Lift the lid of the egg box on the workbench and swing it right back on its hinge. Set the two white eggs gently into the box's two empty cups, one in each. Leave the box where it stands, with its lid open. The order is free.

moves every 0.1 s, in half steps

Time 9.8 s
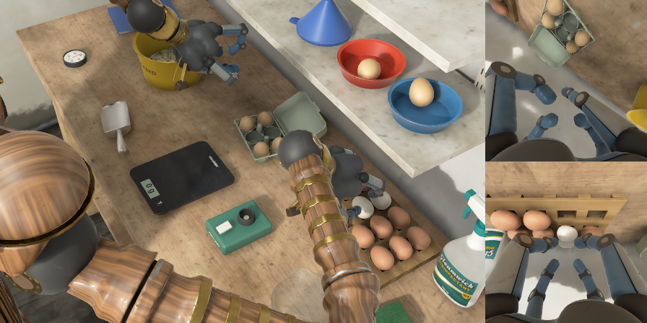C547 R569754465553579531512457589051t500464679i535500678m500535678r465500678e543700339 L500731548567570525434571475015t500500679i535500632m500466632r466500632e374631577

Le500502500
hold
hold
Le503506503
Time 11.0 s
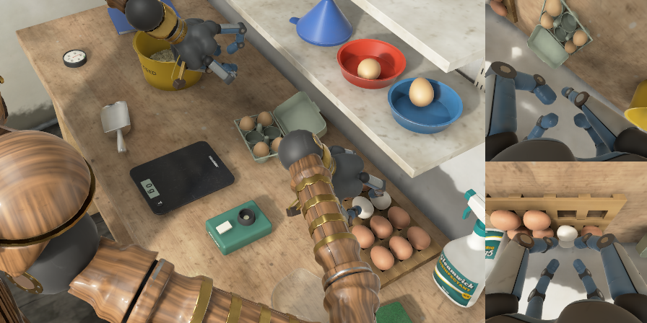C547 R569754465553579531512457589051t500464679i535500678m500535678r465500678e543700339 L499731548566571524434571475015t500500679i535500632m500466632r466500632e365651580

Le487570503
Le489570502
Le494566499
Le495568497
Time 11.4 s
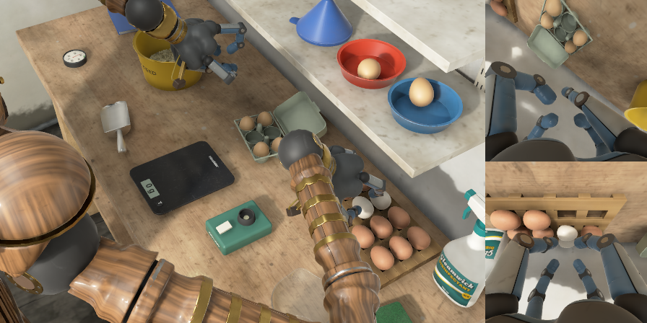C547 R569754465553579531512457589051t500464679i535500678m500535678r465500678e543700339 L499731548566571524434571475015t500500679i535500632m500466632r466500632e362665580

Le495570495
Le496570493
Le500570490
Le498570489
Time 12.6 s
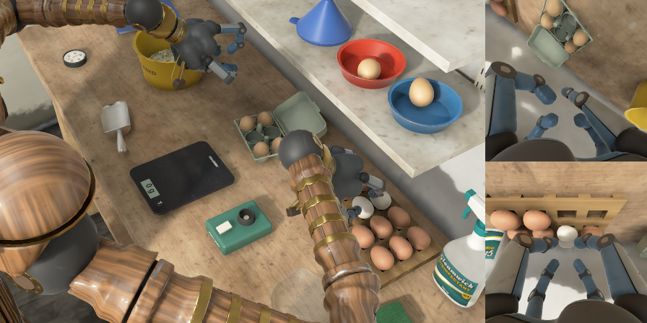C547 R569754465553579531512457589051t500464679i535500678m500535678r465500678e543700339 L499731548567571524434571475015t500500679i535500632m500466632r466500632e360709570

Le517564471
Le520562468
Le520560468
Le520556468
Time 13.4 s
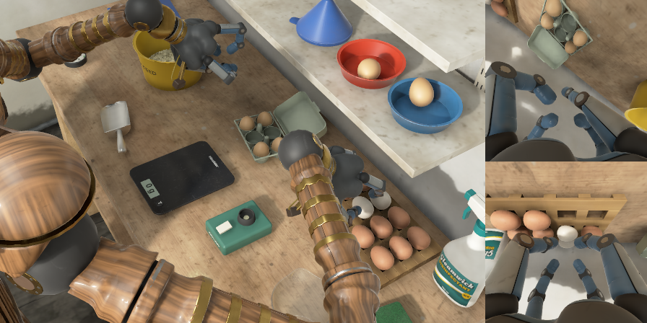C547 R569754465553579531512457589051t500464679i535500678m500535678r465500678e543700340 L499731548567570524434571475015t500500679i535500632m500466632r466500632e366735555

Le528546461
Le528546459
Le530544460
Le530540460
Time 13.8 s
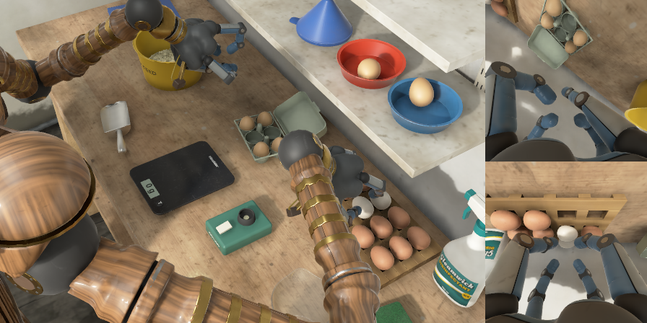C547 R569754465553579531512457589051t500464679i535500678m500535678r465500678e543700340 L499731548567571524434571475015t500500679i535500632m500466632r466500632e372745547

Le530536460
Le530534460
R500500500 L494500499e525530463
R503504503497502503500 L485496505502504500500e503518478
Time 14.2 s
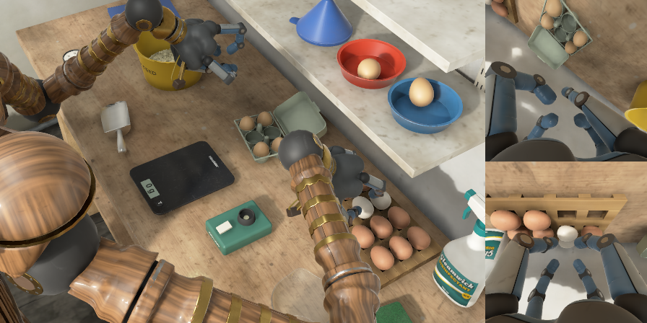C547 R569754465553579531512457589051t500464679i535500678m500535678r465500678e543700340 L499731548567571524434571475015t500500679i535500632m500466632r466500632e377753538

R508510508492504508500 L470492516502510500500
R517518516484504515500 L446490530500520500500
R520524521479504520500 L425486540498526500500
R518528519476506523500 L413482546498530500500
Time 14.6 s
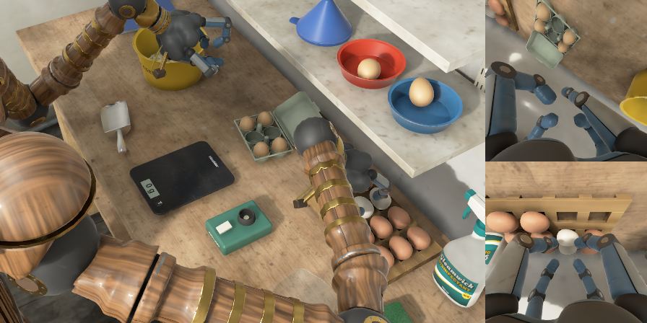C547 R572758468545587521518468593051t500464679i535500678m500535678r465500679e546698349 L489729554569571516431571485015t500500679i535500632m500466632r466500632e367753536

R513530513474506525500 L411482547500534500500e426480508
R510528509476504525500 L415482546500534500500e431474513
R509524504478502526500 L423482540500530502500
R506520501482502523500 L442486528498522501500
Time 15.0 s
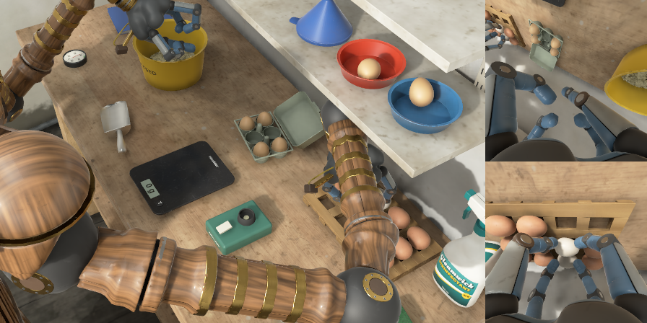C547 R574765470527596503526490596051t500464679i535500678m500535678r465500679e548695364 L471725563571570499430571502015t500500679i535500632m500466632r466500632e353750537

R504518501486500515500e502492544 L463492516498514500500
R502512499492500508500 L484496507
R503506497495500505500
hold
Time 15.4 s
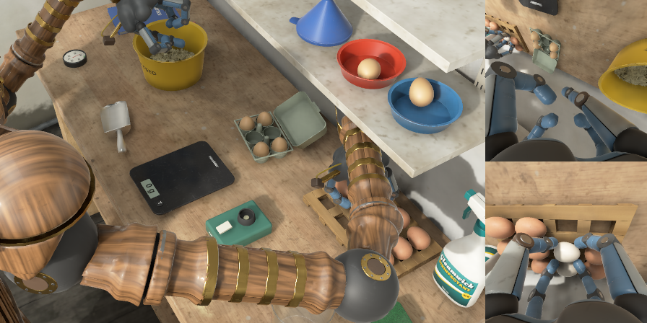C547 R575769470519598495526500597051t500464679i535500678m500535678r465500679e548694370 L466725565571570494430571505015t500500679i535500632m500466632r466500632e350748537

hold
hold
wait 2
R501498496
hold
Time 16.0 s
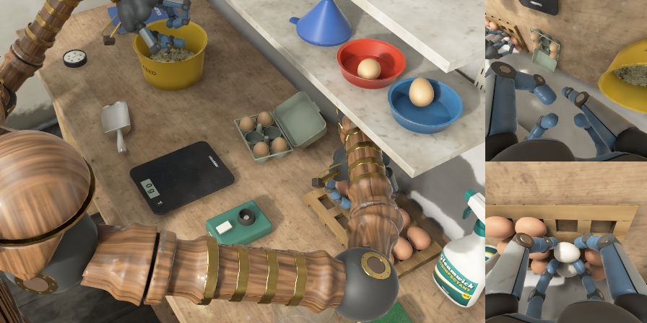C547 R575769470519598495526500597051t500464679i535500678m500535678r465500679e548694370 L466725565571570494430571505015t500500679i535500632m500466632r466500632e349748537

hold
Rt500501500
Rt500506500i495500500m500495500r505500500
Rt500511500i489500500m500489500r510500500
Rt500503499i496500499m500496499r504500499
Rt500504497i494500496m500493496r506500496
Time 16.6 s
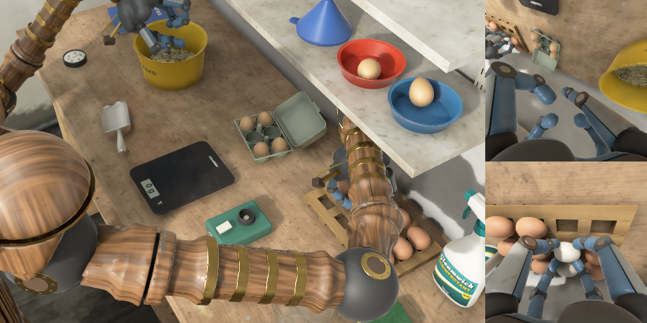C547 R575768470519598495526500597043t500469680i531500680m500532680r469500679e548694370 L466725565571570494430571505015t500500679i535500632m500466632r466500632e350748537

Rt500507495i490500494m500489493r510500494
Rm500490495r509500496
Ri491500496
Rt500506497
hold
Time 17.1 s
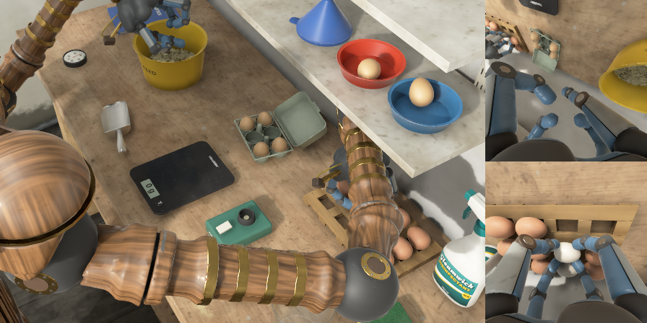C547 R575769470519598495526500597042t500470678i530500678m500531678r470500678e548694370 L466725565571570494430571505015t500500679i535500632m500466632r466500632e350748537

hold
R499496498
R497494495502500499500
R495488495506500493500
R495484495511500488500
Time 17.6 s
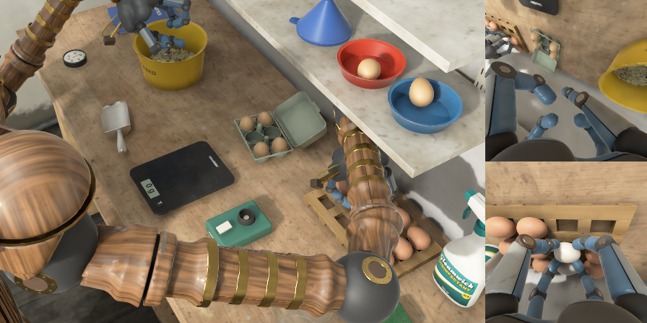C547 R575767470522597498526496596042t500470678i530499678m500531678r470500678e548694368 L466725565571570494430571505015t500500679i535500632m500466632r466500632e350748537

R493478494514498485500
R492476492519498480500
R490470491522498476500
R490464489524496475500e495502443
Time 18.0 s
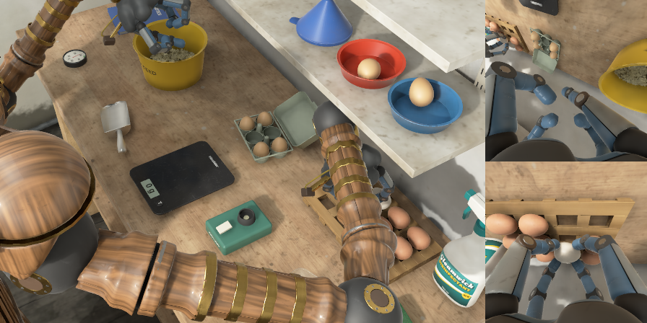C547 R574761469537592512523478595042t500470678i530499678m500531678r470500678e547695358 L466725565571570494430571505015t500500679i535500632m500466632r466500632e349748537

R486462497525496479500
R480462508526498484500
R467470527525500491500 L499498498
R459478546523502499500
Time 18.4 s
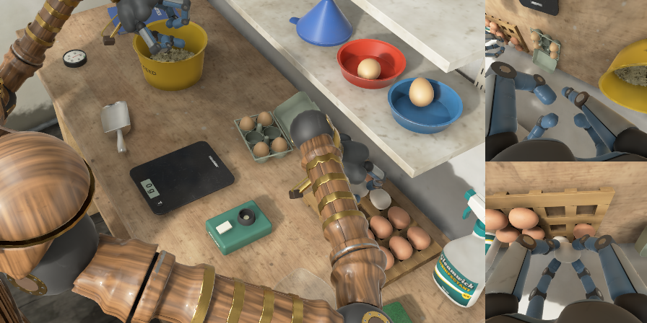C547 R569754474546584529519459589042t500469678i530499678m500531678r470500678e546698349 L466725565571570494430571505015t500500679i535500632m500466632r466500632e350748537

R448488564523504505500i492501496m501491496r508499496e492534533
R442498575523506507500e492538545
R439502578522508509500e487546555
R439502578524508512500e485546556
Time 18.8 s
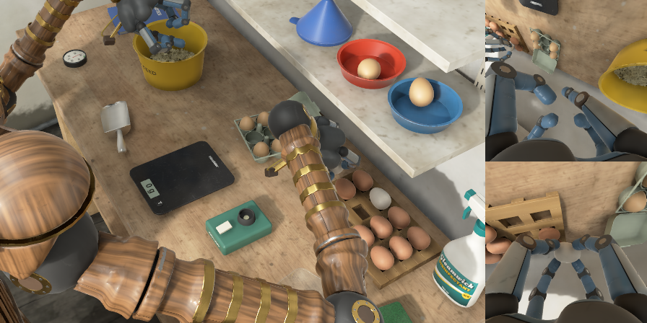C547 R556753491542581540527446580042t500469678i531500677m500531678r470500677e544706358 L466725565571570494430571505015t500500679i535500632m500466632r466500632e350748537

R439500578521506515500e485542556
R441500579521506517500e482538561
R441500579518508521500e481534563
R441500579515508524500e480530567
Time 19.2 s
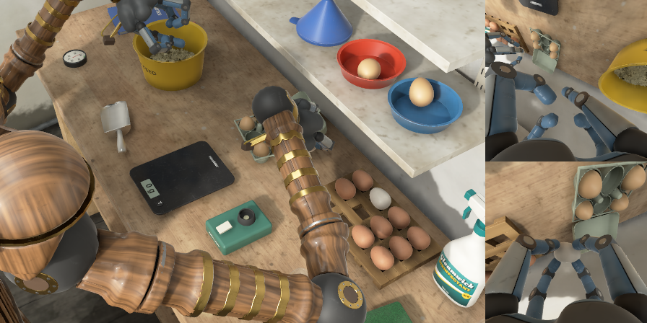C547 R543754509533581549540441570042t500469678i531500677m500531678r470500677e540714372 L466725565571570494430571505015t500500679i535500632m500466632r466500632e350748537

R438500580514506528500e478528567
R440500581514506528500e477524564
R444500573513506526500e478522559
R450500564513506524500e478520552
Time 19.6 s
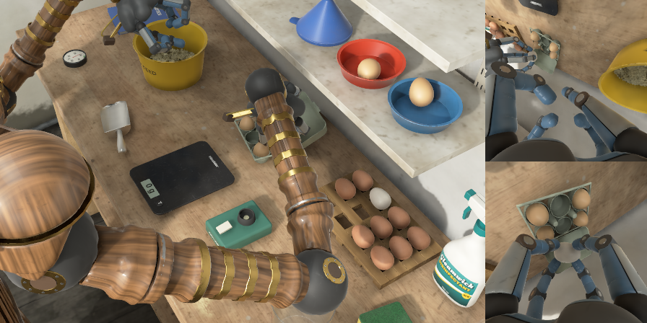C547 R530754527519582555555445563042t500469678i531500677m500531678r470500677e535719387 L466725566571570494430571505015t500500679i535500632m500466632r466500632e350748537

R462500551510504519500e481516539
R474498533507502512500e486510525
R484498515504500507500e493506513
R495498503503500503500
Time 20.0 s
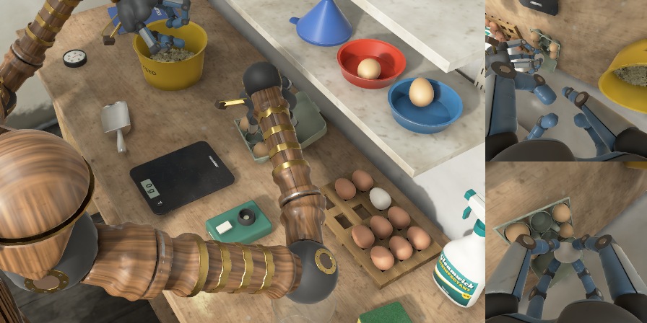C547 R524754534513581557561448560042t500469678i530500677m500531678r470500677e532722393 L466725565571570494430571505015t500500679i535500632m500466632r466500632e350748537

hold
hold
R499498498500500500500
R499502498497500503500
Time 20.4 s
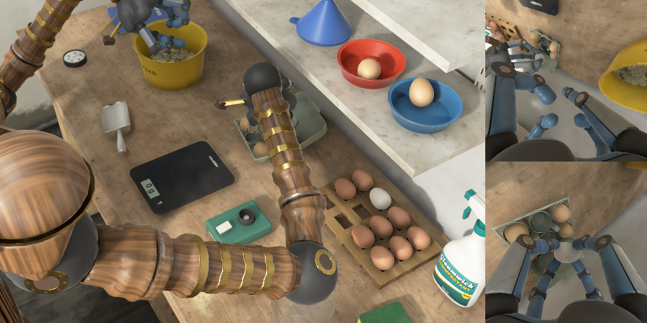C547 R524755534513581558561448560042t500469678i531500677m500531678r470500677e532722393 L466725565571570494430571505015t500500679i535500632m500466632r466500632e350748537

R500508498494500509500
R504518499488502516500t500507497i492501497m502491496r507499497
R506524501483502521500
R504524501485500519500
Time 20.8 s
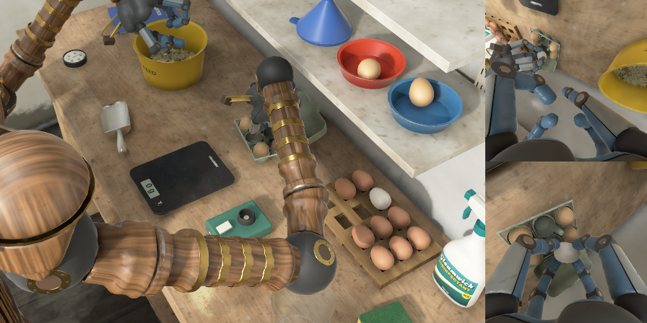C547 R525759534503587549567462564042t500469678i531500678m500531678r470500677e532720397 L466725565571570494430571505015t500500679i535500632m500466632r466500632e350748537

R502522500491500514500
R501520496494500507500
R499516496
R499510496e500498502
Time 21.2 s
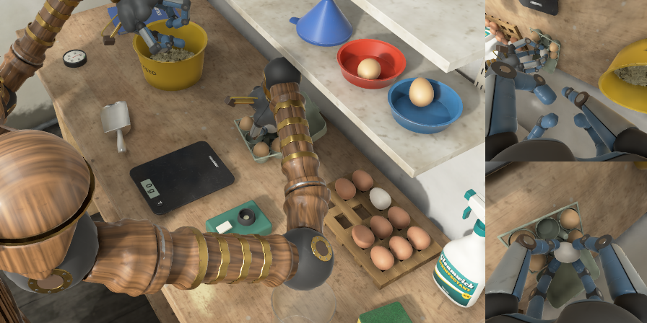C547 R525764534498589546569468565042t500469678i531500678m500531678r470500677e531721399 L466725565571570494430571505015t500500679i535500632m500466632r466500632e350748537

R499506498500502500500
hold
hold
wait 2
Rt500505497i494501497m501493497r505499498
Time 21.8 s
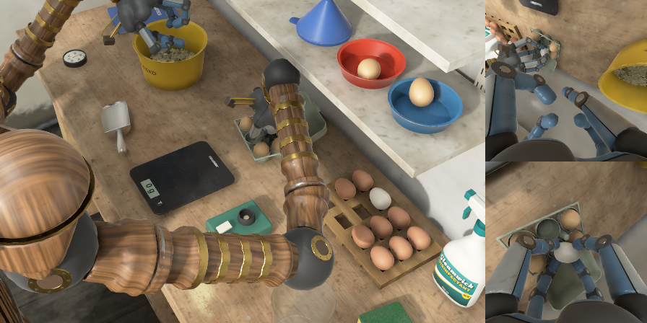C547 R525765534499589546569468564042t500469678i531500678m500531678r470500677e531720399 L466725565571570494430571505015t500500679i535500632m500466632r466500632e350748537

Rt500502499i498500499m500498499r502500499
Rt500499500i501500500m500501500r499500500
Rt500499500i501500500m500501500r499500500
Rt500498500i502500500m500502500r498500500
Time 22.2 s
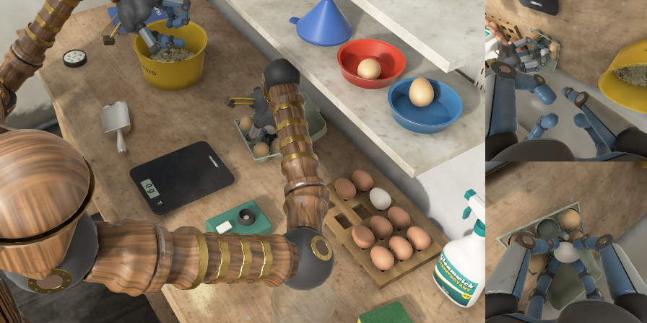C547 R525765534499589546569468564045t500468678i532499678m500532678r469500678e531720399 L466725565571570494430571505015t500500679i535500632m500466632r466500632e350748537

hold
Rm500501500
hold
Rt500499500
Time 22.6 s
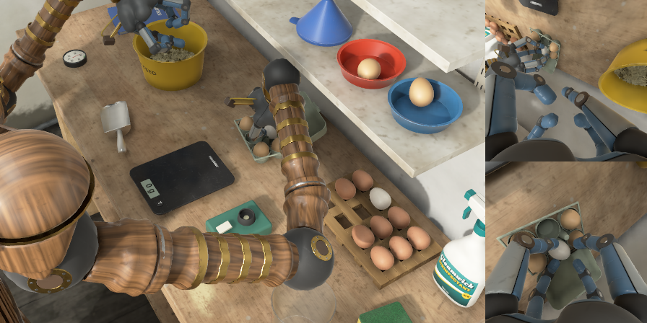C547 R525765534499589546569468564047t500467678i533499678m500534678r467500678e531720399 L466725565571570494430571505015t500500679i535500632m500466632r466500632e350748537

R500494498
R499488498
R499480496503500497500i501500500m500501500r499500500
R497474495506500493500t500499501i502500501m500502501r498500501
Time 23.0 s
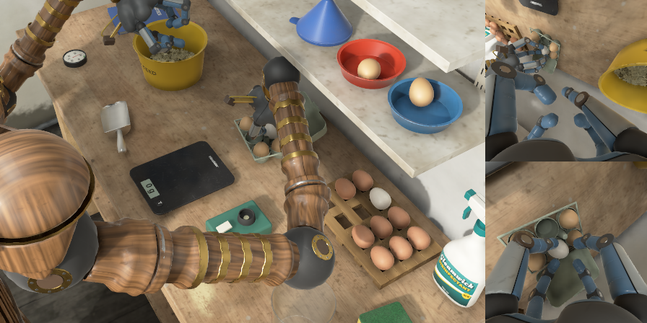C547 R525763534500588547569466564048t500466678i534499678m500534678r467500678e531720399 L466725566571570494430571505015t500500679i535500632m500466632r466500632e350748537

R497468495507500487500t500498501r497500501
R498464491511500480500i502501501
R508468481514500476500m500501500
R519476470511498478500m500501500e511502460
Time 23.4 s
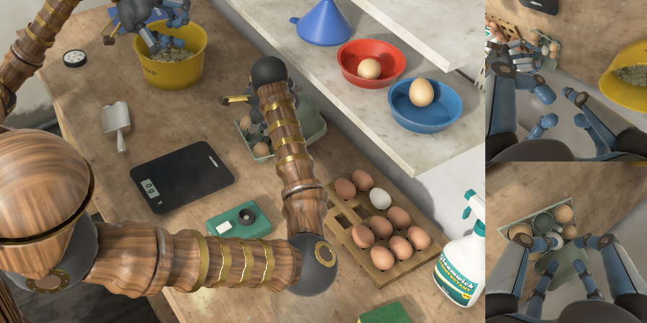C547 R526756533511584553564453561052t500464679i536500679m500535679r465500678e532720394 L466725566571570494430571505015t500500679i535500632m500466632r466500632e350748537

R538486451506498483500e517498446
R552494434502498490500e515502434
R563502422499498494500e511504427
R568506419497498495500e509502426
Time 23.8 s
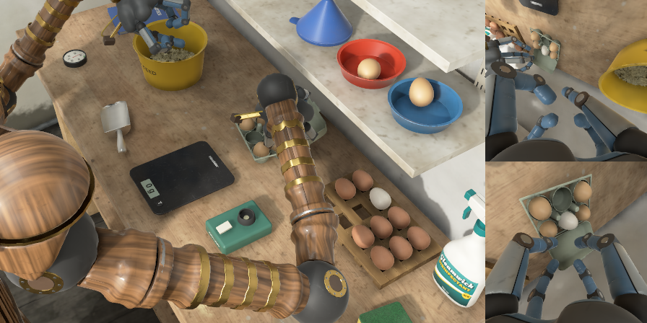C547 R537754520518581556558445561052t500464679i536500679m500536679r464500678e535721380 L466725565571570494430571505015t500500679i535500632m500466632r466500632e350748537

R570506418495498497500e507498426
R570506418495498497500e507496428
R570506418497498495500e504494429
R568506419495498495500e503492433
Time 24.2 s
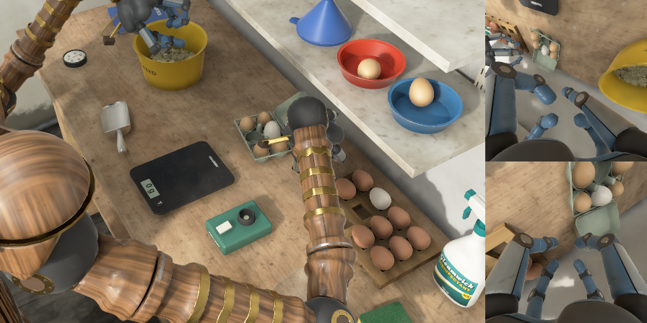C547 R552756503520582554555445563052t500464679i536500679m500536679r464500678e537721363 L466725565571570494430571505015t500500679i535500632m500466632r466500632e350748537

R562502426492496492500e505484444
R554500435489496487500e508478457
R546496445486494480500e513470470
R540494454483490476500
